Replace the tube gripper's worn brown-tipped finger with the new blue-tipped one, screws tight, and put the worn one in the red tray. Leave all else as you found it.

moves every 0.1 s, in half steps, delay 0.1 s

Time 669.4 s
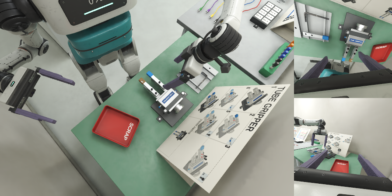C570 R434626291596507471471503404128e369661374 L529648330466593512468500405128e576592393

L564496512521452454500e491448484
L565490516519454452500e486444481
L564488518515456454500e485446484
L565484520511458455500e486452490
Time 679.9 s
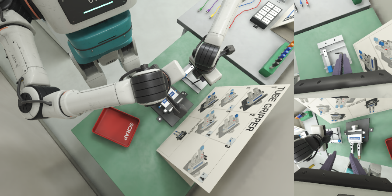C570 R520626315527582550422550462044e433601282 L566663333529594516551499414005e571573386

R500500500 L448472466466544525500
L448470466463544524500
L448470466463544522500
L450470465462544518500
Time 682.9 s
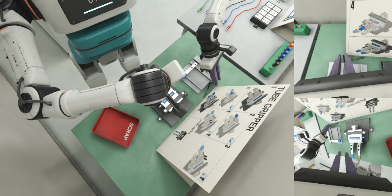C570 R520626315527582550422549462018e433601282 L587671334546584471446501416016e578587420

L500516500498500501500
L500514500
L500508500
L502502499501500502500
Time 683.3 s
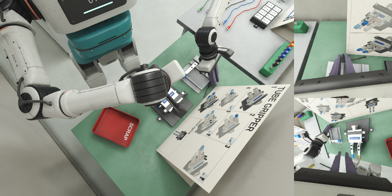C570 R520626315527582550422549462018e433601282 L587675334546584470446500416016e578589419

L505500503504500505500
L506502506507498510500
L506502506510498514500
L509502508512498517500e499486498
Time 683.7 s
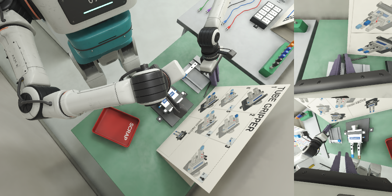C570 R520626315527582550422550462018e433601282 L587676335542586473446500416016e578588419

L509502508512500519500e500486492
L509502508513500521500
L506504506513498523500
L507506508515498523500
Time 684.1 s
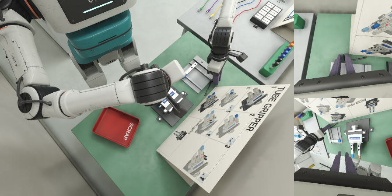C570 R520626315528582550422550462018e433601282 L589676336529594481447500415016e578585418

L509504508515498523500
L509504508514498525500
L507504508516498526500
L507504508516498524500
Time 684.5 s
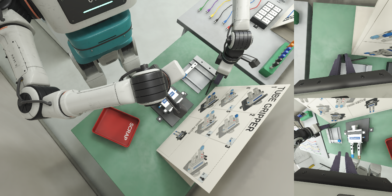C570 R520626315527582550422549462018e433601282 L591677338511599493448500414016e578585413

L503502503509500514500
hold
hold
hold
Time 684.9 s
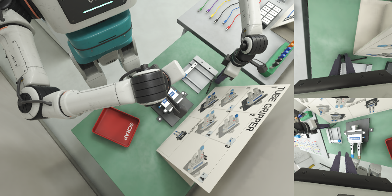C570 R520626315527582550422549462018e433601282 L592677339500600500449500414016e578586409

L500500500500500500500
hold
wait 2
L495500497500492500500
L493500496500488500500
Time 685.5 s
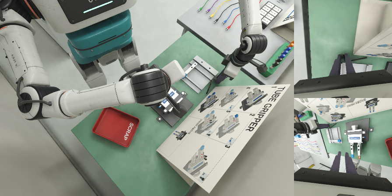C570 R520626315527582550422549462018e433601282 L592677339500600500449500414016e578586409

L494500495500492500500
hold
hold
L500500500500500500484
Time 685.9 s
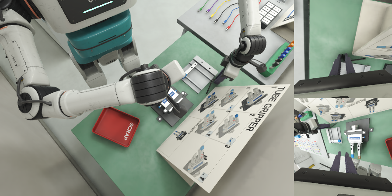C570 R520626315527582550422549462018e433601282 L590677338500600500454500411016e578586408

hold
hold
hold
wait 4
R501502498491478484500 L500482500
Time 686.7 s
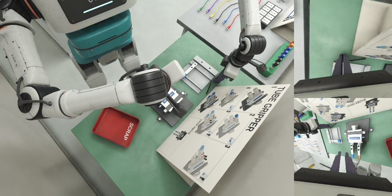C570 R520626315527582550422549462018e433601282 L590677338500600500454500411004e578586408

R503502497482458470500 L500462500
R505502496479450465500 L501450502
R505502496477450465500 L501446502
R505502496477450465500 L500444500e497478505
